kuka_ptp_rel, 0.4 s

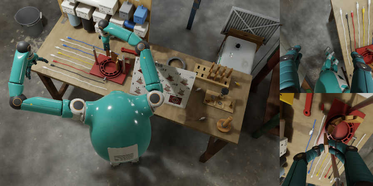R joints 124 25 -91 53 -65 90 56, 559 21 195, 0 -1 -100, -100 7 0, 6, tips 0 -12 144, 12 11 146, -12 11 146. L joints 101 108 -57 97 -68 114 -29, 361 470 315, 1 0 -100, 64 -77 1, 126, tips 0 75 145, 12 -74 147, -12 -74 147. Torso joints 456. Base. Camera -593 0 1771, 43 -9 -90, -15 -99 3

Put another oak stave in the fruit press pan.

R: PTP_REL {A1 -0.47, A2 1.38, A3 0.47, A4 5.44, A5 -0.24, A6 -1.69, A7 0.33}
R: GRIP(0.0)
R: SET_thumb({thumb_x 0.0, thumb_y -0.9, thumb_z 1.4})
L: PTP_REL {A1 -0.04, A2 0.15, A3 -0.02, A4 -0.01, A5 0.03, A6 -0.06, A7 -0.16}
